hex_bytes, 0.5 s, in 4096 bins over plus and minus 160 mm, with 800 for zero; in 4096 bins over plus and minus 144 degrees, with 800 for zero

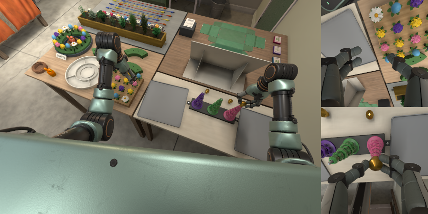R 434 624 326, -1 100 0, 92 1 -40, 18, tips 0 -17 145, 12 16 146, -12 18 146. L -177 586 461, 8 99 8, -74 1 67, 50, tips 0 34 146, 12 -33 147, -12 -33 147. Base. Camera 815, 0 90 44, 100 0 0

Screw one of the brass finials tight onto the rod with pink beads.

80B80C803801802ACDF998008008008008008008008008007FE7FC7FF8008008009A6800800800800800800800800800800800800
